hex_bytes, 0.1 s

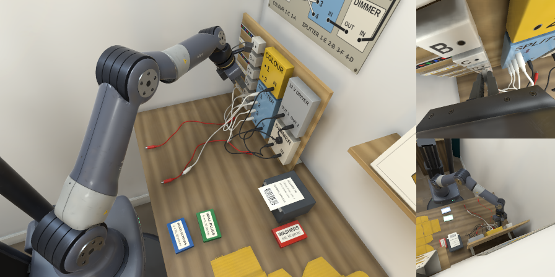R 137 533 728, 53 83 19, 34 0 -94, 10. Base. Camera 719, 2 76 65, 100 -2 0

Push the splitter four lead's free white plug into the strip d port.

824803812800800800FFF800800800
